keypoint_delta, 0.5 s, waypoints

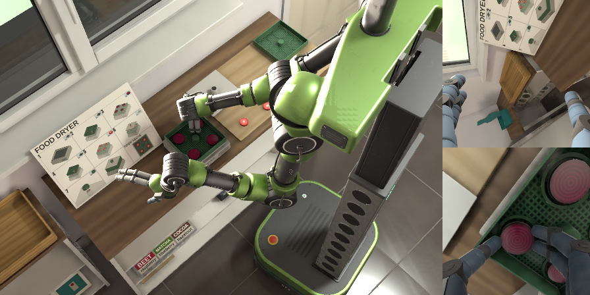R -174 1677 1048, 0 100 5, -5 5 -100, 39, tips 0 -28 145, 12 28 146, -12 28 146. L -332 1443 664, -82 54 20, 49 83 -25, 126, tips 0 75 145, 12 -74 147, -12 -74 147. Camera 1763, -4 87 49, 100 5 0

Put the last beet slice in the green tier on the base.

R500502500499501504499501495t500497500i500503500m500503500 L500500500
